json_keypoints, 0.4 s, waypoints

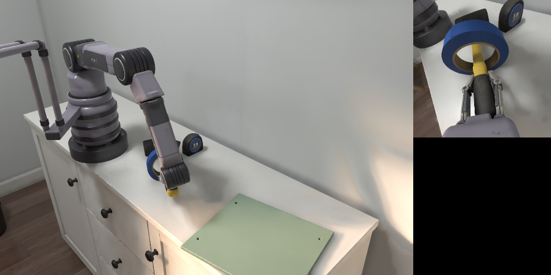R 279 -233 33, -24 78 -58, 96 29 0, 28. Camera 441 -1123 644, -4 88 -47, 100 3 -3
{"arm": {"points": [307.8, -326.7, 101.8, 256.3, -239.7, 32.8, 302.7, -225.7, 32.7]}}

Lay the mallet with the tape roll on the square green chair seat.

{"arm": {"points": [315.5, -339.9, 157.6, 276.7, -246.1, 92.9, 295.8, -240.4, 92.9]}}
